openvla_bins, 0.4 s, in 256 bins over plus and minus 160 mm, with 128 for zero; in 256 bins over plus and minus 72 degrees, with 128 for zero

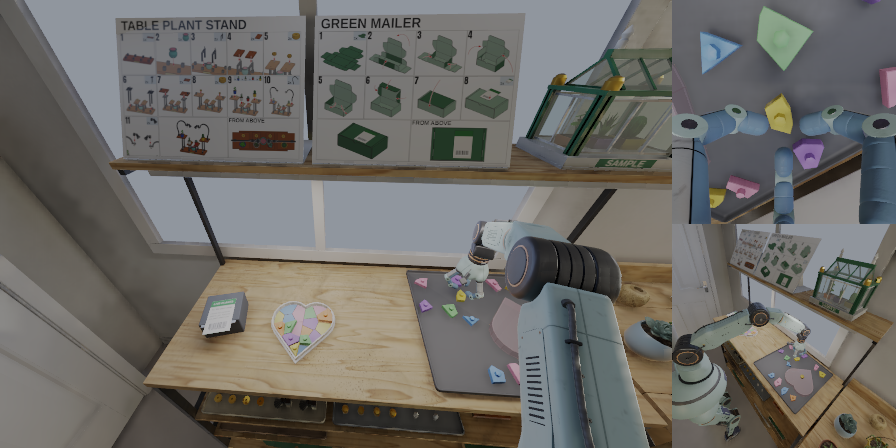R 458 237 812, 0 82 57, -25 -56 79, 32, tips 0 -24 133, 21 12 132, -21 12 132. Base. Camera 722, 0 -81 -58

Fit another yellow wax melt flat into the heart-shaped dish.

136 133 135 128 129 128 59 128 128 128 128 128 128 128 128 128 128 128 128
